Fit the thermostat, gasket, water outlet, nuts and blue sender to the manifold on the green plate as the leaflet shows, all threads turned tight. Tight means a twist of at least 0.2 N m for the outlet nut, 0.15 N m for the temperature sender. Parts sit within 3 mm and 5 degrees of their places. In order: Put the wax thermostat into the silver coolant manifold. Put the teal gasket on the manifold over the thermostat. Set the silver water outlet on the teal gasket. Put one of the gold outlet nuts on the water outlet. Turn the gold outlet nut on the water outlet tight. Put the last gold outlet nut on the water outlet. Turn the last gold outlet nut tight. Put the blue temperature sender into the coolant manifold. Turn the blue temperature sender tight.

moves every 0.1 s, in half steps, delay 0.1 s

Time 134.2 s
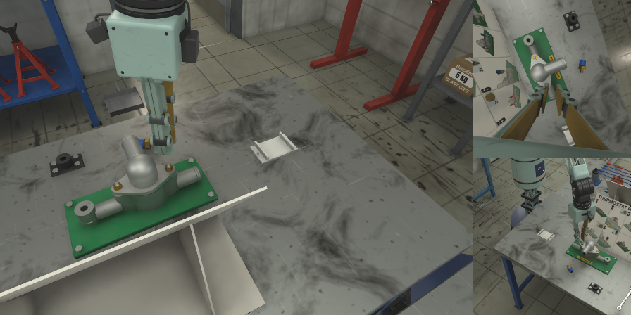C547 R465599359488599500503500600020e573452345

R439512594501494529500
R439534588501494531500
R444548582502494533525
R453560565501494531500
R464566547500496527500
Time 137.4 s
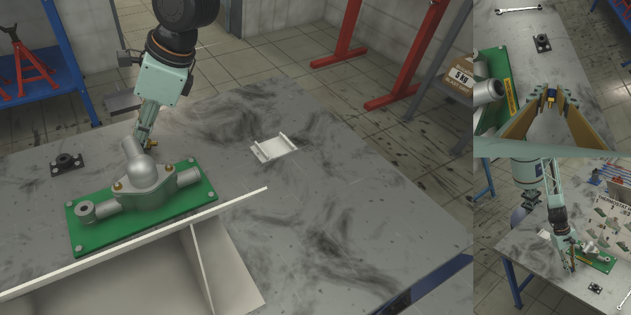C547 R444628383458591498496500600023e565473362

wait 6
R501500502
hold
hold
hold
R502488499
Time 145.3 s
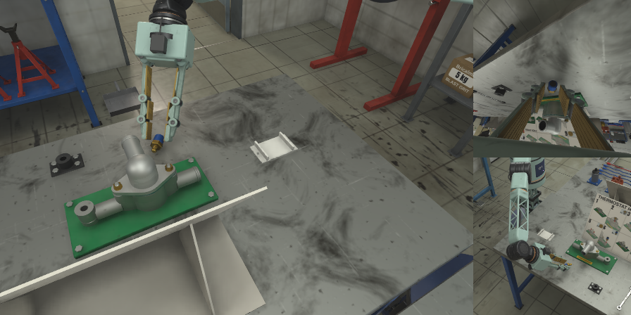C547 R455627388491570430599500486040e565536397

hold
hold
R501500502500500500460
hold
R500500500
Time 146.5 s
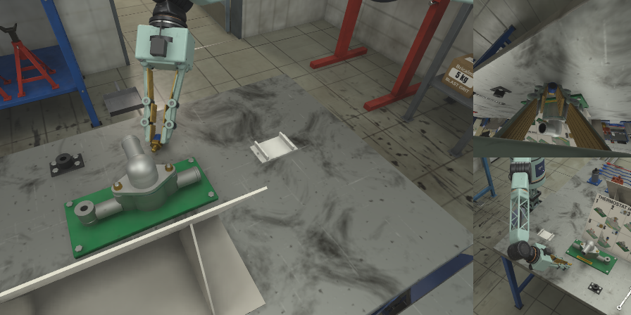C547 R455628388490570430599500486023e565535397

R500456500503490516500
R499446498503480530500
R498436492506474540500
R495432489508470546500
R495432483510470547500
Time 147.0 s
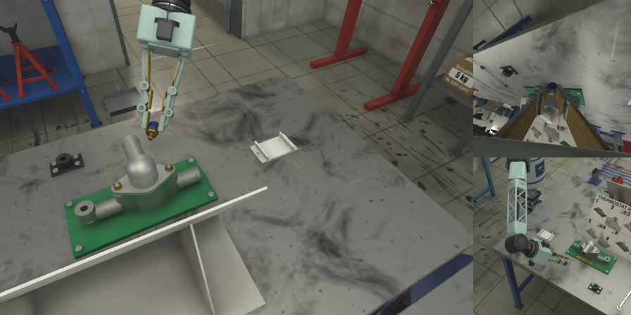C547 R454614386483568429596528504023e567513397

R491438478510470547500
R491442471512470546500
R488446468515470548500
R486450462517470547500
R483454459517472547500
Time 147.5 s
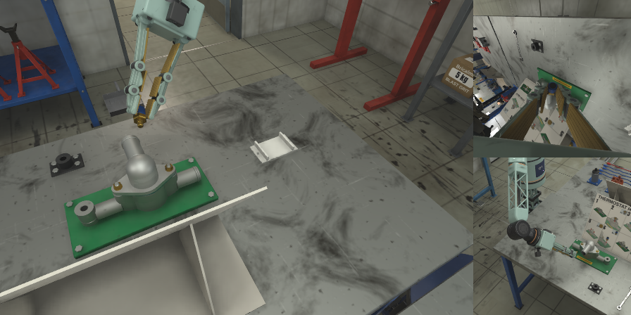C547 R451600379472566430571563531023e570490392

R482460455519472547500
R483464451520472546500
R482470447524472545500
R479476446524474545500
R479482444526472544500
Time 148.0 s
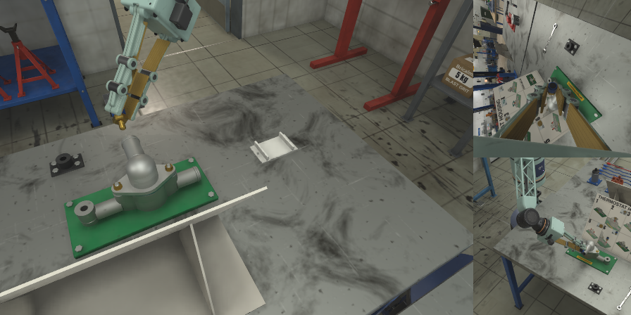C547 R446591366461564434529576557023e572475383

R479488444528472544500
R478494442531474541500
R477498440533474540500
R477506438535474539500
R477512438536474537500
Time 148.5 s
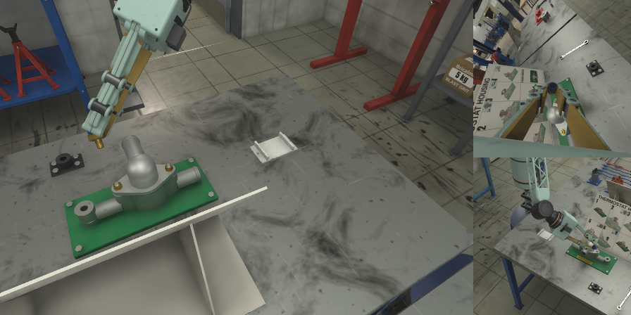C547 R441590351453565440485561578023e571466371

R480524441538474534500
R479532444539474532500
R480542448541474531500
R484550455540472529500
R488558466539474526500
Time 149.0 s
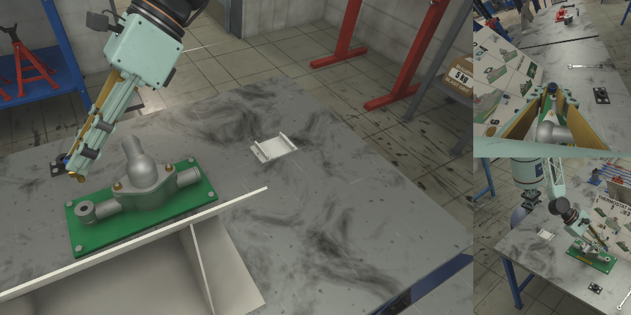C547 R436599337447569451451523584023e568465358

R491560478536476520500
R496548489526484515500
R499534496515492508500
R502514499
hold
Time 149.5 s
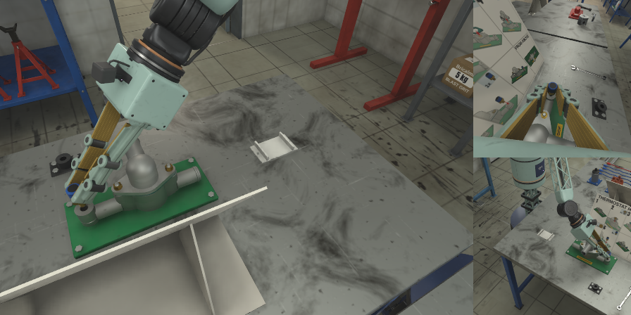C547 R434610334444571457439500579023e566469354

R500500500
hold
hold
R500504500
R499508498501500502500
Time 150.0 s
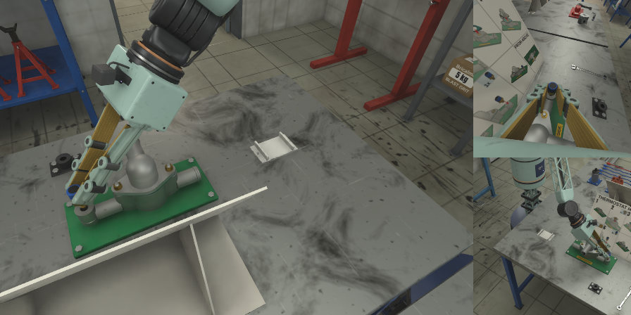C547 R434610334445571457439501579023e565469353

R498514499
R499514498
R500516500
R500518500
hold
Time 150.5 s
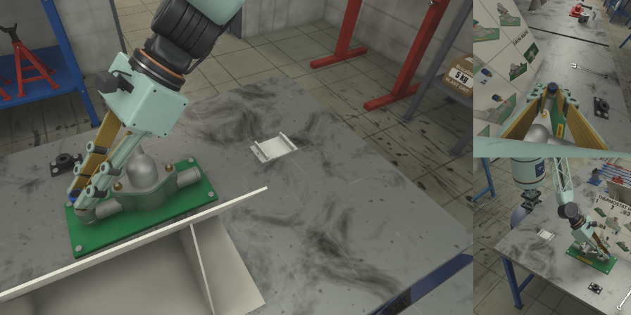C547 R434614333444571457439500579023e564471353

R500504500
hold
hold
R500504500500500500522
hold
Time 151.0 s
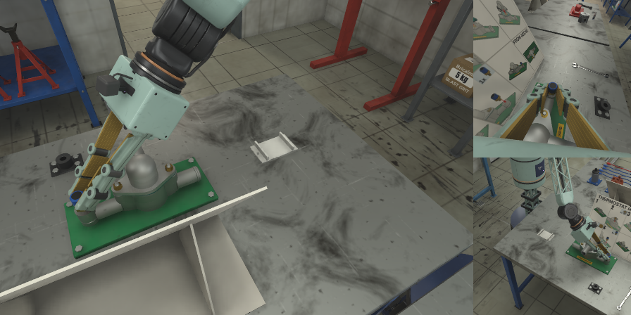C547 R434614333444571457439500579025e564472354

hold
hold
hold
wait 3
R498498499504494499500
R497498497508484500500
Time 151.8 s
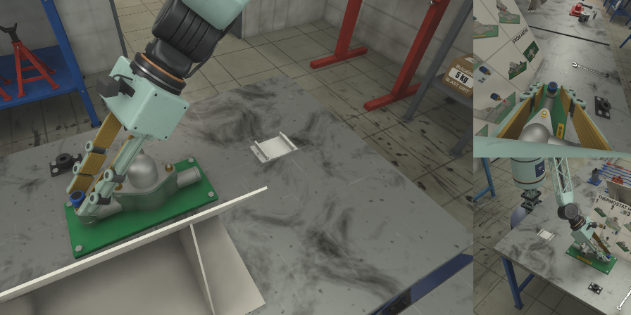C547 R434615333444571457439500579045e564472353

R496494495516472497500
R497494497524460497500
R494490495528452496500
R494492495530448495500
R494492495534444496500
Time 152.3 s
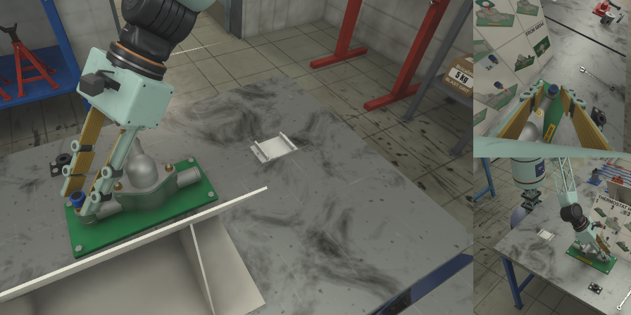C547 R433613332460580456417489555045e561478352

R494492495534442496500
R494492495536442495500
R493496496536440495500
R493496492536440495500
R492502494536440495500
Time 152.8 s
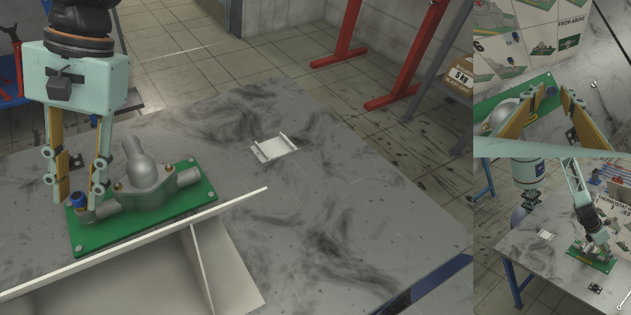C547 R432611332484593468401483501045e555493344

R493508492536442495500
R496512495536442495500
R498516494532446496500
R499516498529454498500
R499514498520468498500
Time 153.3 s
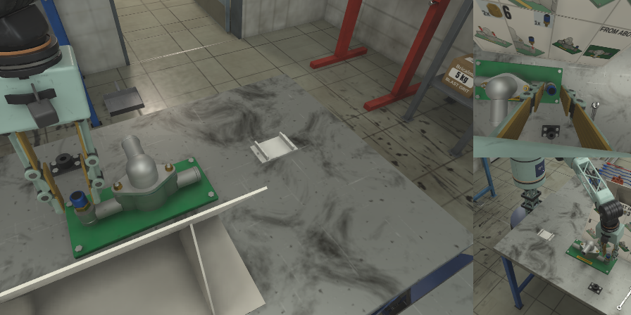C547 R431613331497600492414493449045e550512331

R499512498514482498460
R501512498508492498460
R501506496502496499460
hold
R500498500500500500463
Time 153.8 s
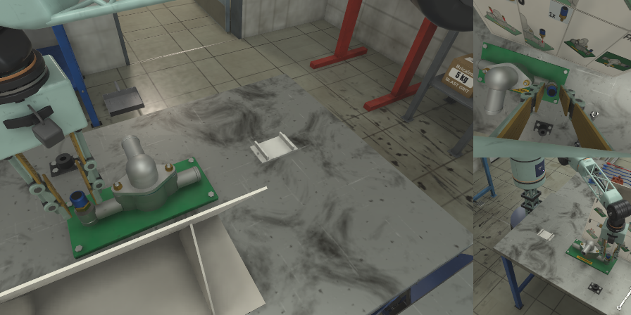C547 R431615331499600500421499439029e549516328

hold
hold
hold
R499502498
R500504500498506501500
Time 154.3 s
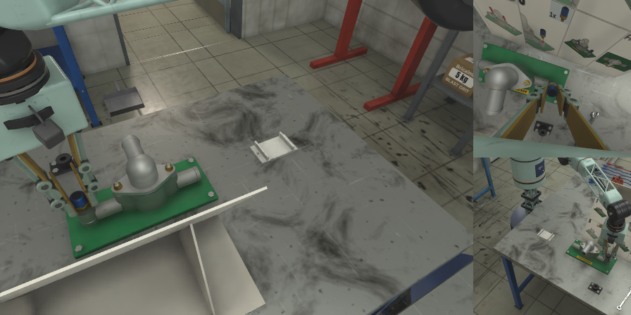C547 R431615331499600501421499439024e549516328

R500504500498534501500
R500504500498566501500
R499504498498582501500
R499504498498584501500
R499504498498584501500
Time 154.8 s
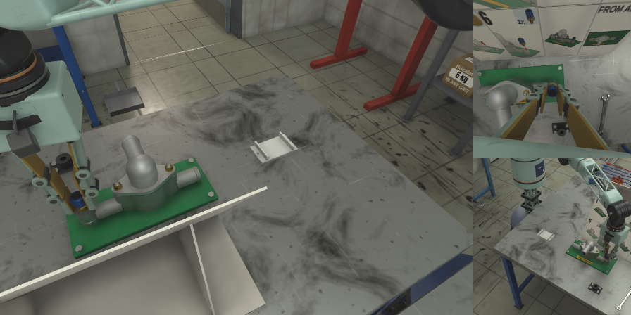C547 R431615331499600501401499488024e549517328

R500504500498584501500
R500504500496586501500
R500504500496586501500
R500504500496584501500
R499504498498584501500
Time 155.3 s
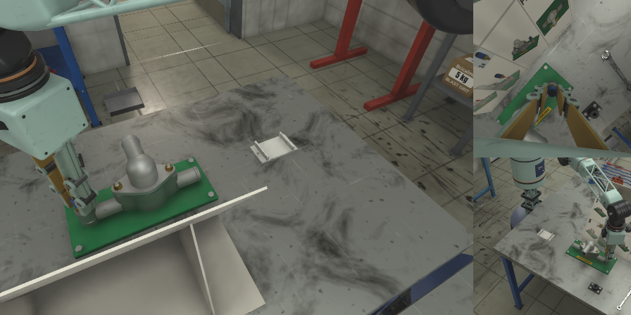C547 R431615331499600501420499559024e549517328

R499504498498586501500
R499504498498586501500
R500504500498584501500
R500504500499584502500
R500504500497584503500
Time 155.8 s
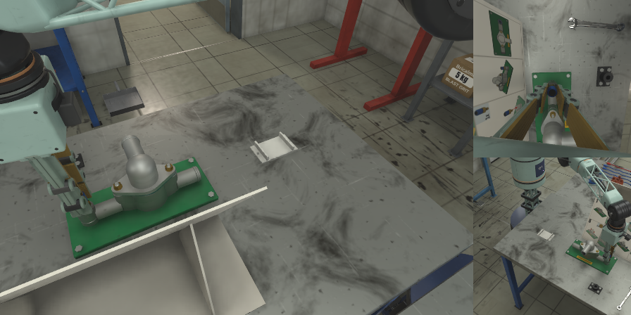C547 R431615331499600501483499598024e549518328

R500504500496586501500
R500504500498586501500
R500504500498584501500
R500504500496584501500
R500504500496586499500
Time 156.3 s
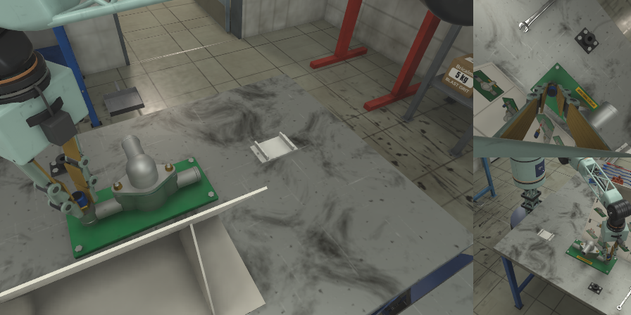C547 R431615331499600501556500583024e549515328

R500504500496584501500
R500504500496584501500
R500504500496584501500
R500504500496584501500
R500504500498584501500
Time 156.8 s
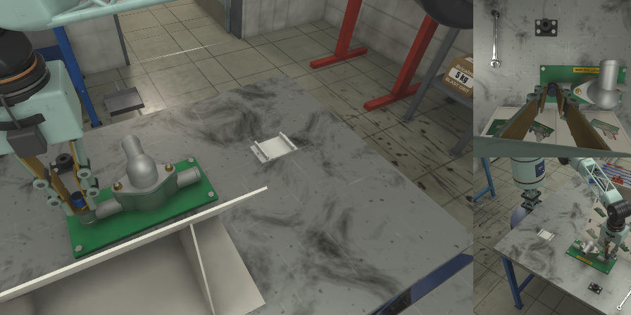C547 R431615331499600501598501522024e549516328

R500504500498584501500
R500504500496584501500
R500504500496584501500
R500504500498584501500
R500504500498586501500
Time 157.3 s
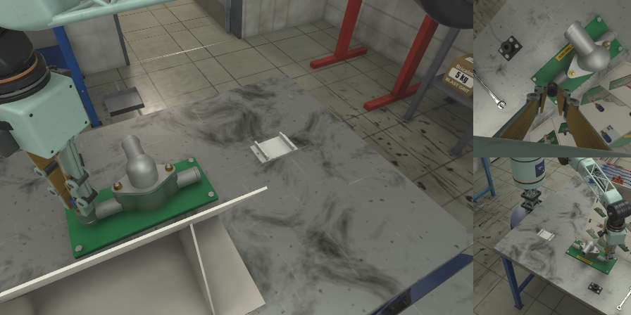C547 R431615331499600500586501448024e549516328

R500504500498586501500
R500504500498584501510
R500504500498562501500
R500502500498530501500
hold
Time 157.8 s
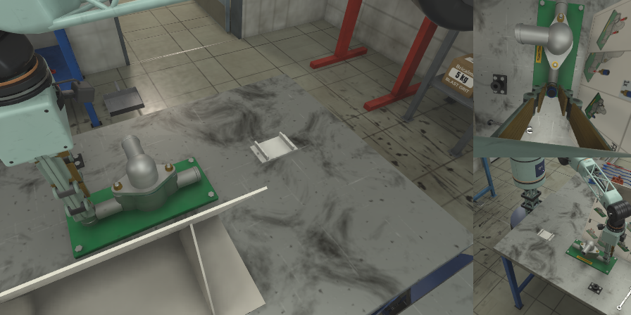C547 R431616331499600500542501409034e549516328

hold
R500500500500478500500
R500500500500444500500
R500500500500420500500
R500500500500414500500
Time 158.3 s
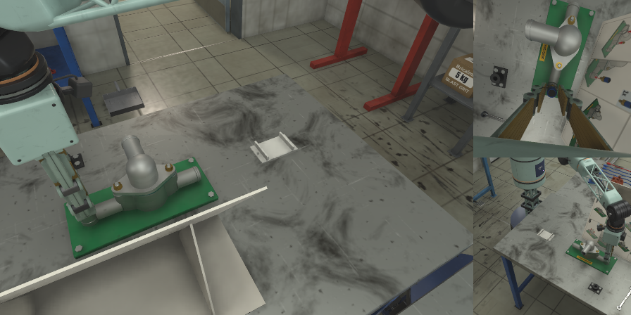C547 R431616331499600500569501428034e549516328

R500500500502414499500
R500500500502414501500
R500500500502414499500
R500498500500416500500
R500502500500414500500
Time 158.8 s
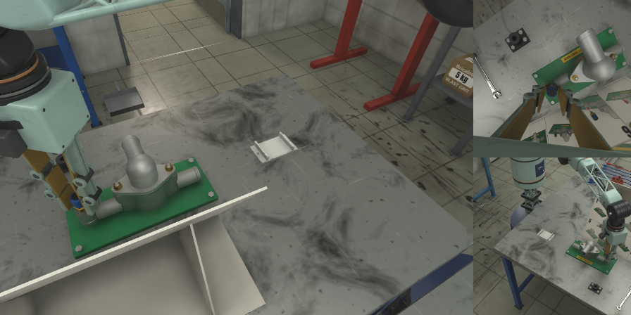C547 R431616331499600500600501496034e549516328

R502500499500414500500
R500498500502416499500
R498502501502416499500
R500500500502414499500
R500498500500414500500
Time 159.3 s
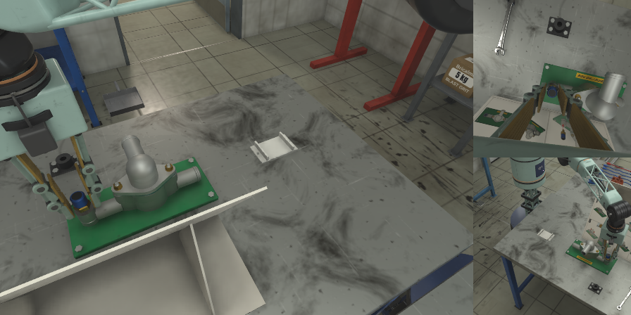C547 R431615331499600500574501568034e549517328

R500500500500414500500
R500500500502416499500
R500500500502416501500
R499502498502414499500
R502498501500414500500
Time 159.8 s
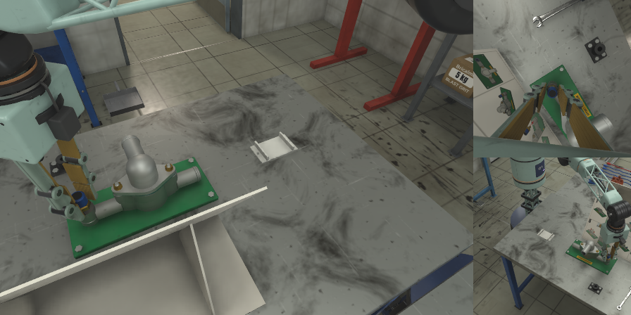C547 R431615331499600500505500600034e549517328

R500502500500414500500
R500498500500416500500
R500498500502416501500
R500502500502414499500
R502498499502414499500
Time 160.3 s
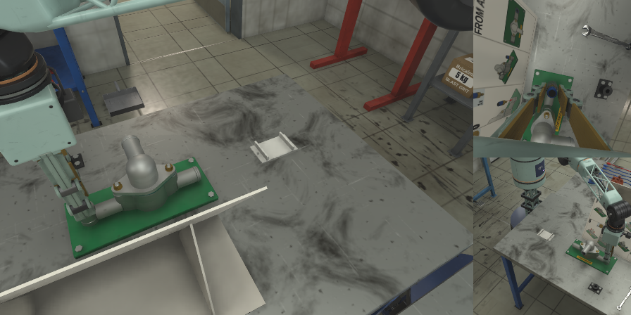C547 R431615331499600500434499575034e549516328

R498502501502414499500
R500500500500416500500
R500498500500416500500
R500502500500416500500
R502500499502414501500
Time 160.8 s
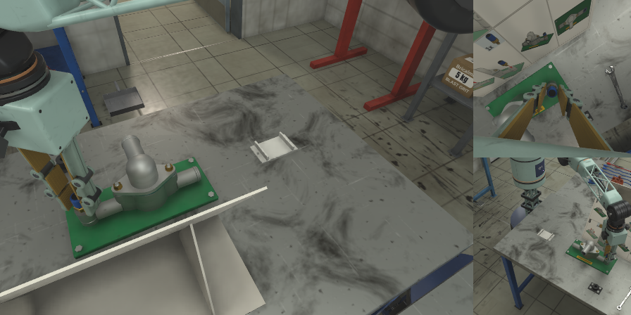C547 R431616331499600500400499508034e549517328

R500498500502414501500
R500498500502414499500
R498502501500414500500
R500502500500414500500
R500498500500418500500
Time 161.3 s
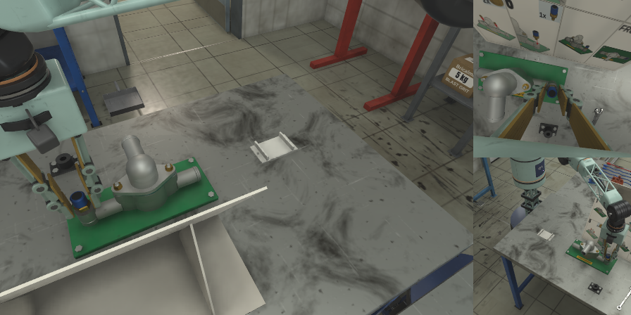C547 R431615331499600500424499435034e549515328

R500500500502444499500
R500502500500474500500
R500498500
R498498501500502500466
R500500500
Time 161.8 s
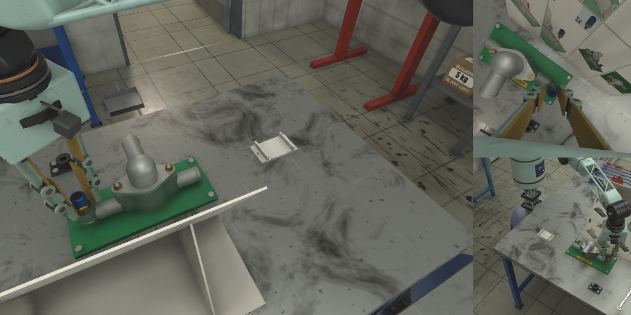C547 R431615331499600500443499418034e549516328

hold
hold
hold
hold
R500500500500534500500
R500500500498568501500
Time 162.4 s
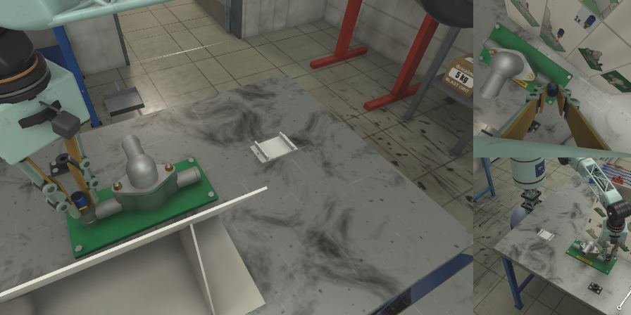C547 R431615331499600500441499419025e549516328

R500500500498586501500
R500500500498586501500
R500502500500586500500
R500502500500584500500
R500502500498586501500
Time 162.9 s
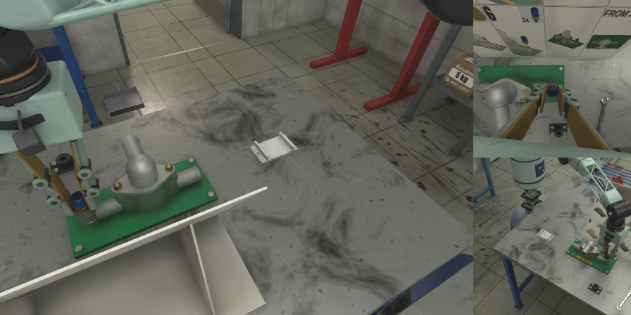C547 R431615331499600501402499483025e549516328

R500502500498586501500
R500502500498586501500
R500502500498584501500
R500502500498584501500
R500502500498586499500
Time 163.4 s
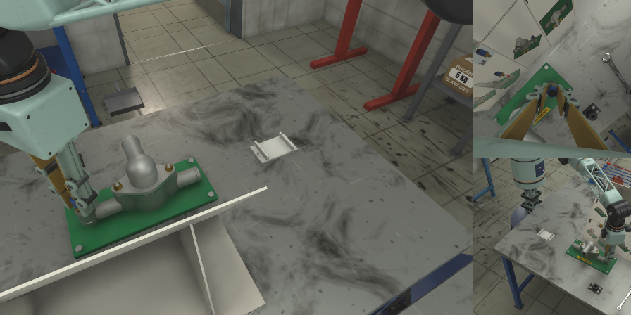C547 R431615331498600500417498556025e549514328

R500500500498586499500
R500500500499586498500
R500500500498584501500
R500500500498584501500
R500500500498586501500
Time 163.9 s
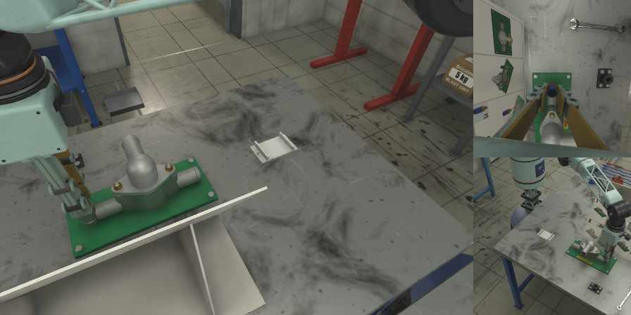C547 R431615331498600501480499598024e549516328

R500500500498586499500
R502500499498586501500
R502500499498586501500
R502500499496586501500
R500500500496586501500
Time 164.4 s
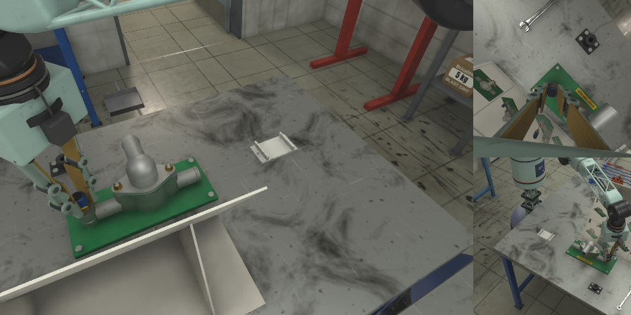C547 R431616331499600501554500584024e549516328

R500500500496586501500
R500500500496584501500
R500500500496584501500
R500500500496586501500
R500500500496586501500
